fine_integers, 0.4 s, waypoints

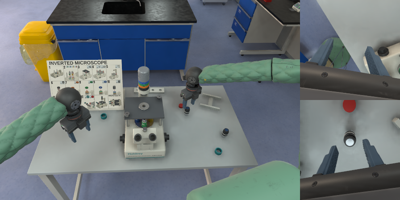R 790 -74 91, 0 0 -100, 50 -87 0, 52. L 528 461 204, 0 1 -100, 76 -65 0, 67. Camera -24 206 950, 71 -5 -71, -6 -100 2
78977,-7429,9072,30347,8092,-44,5160,52770,46121,20403,-28495,-13133,-57,6685

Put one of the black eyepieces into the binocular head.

79029,-7410,4396,30351,8090,-33,5160,52824,46112,20380,-28499,-13130,-52,6685
